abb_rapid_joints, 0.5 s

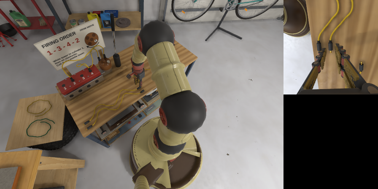R joints 22 7 61 81 -1 30 68, 496 -191 74, 0 -1 -100, 100 1 0, 26. Torso joints 267. Base. Camera 28 149 960, 37 -29 -88, -62 -79 0
MoveAbsJ [22.0,6.7,60.9,81.4,-1.2,30.2,68.3], vmax, fine, tool0;
g_MoveTo 26.3;
Set_torso [266.7];
Set_base [0.0,0.0,0.0];

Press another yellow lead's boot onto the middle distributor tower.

MoveAbsJ [21.0,11.5,63.2,79.1,-3.3,25.0,71.7], vmax, fine, tool0;
Set_base [-0.1,0.1,0.0];
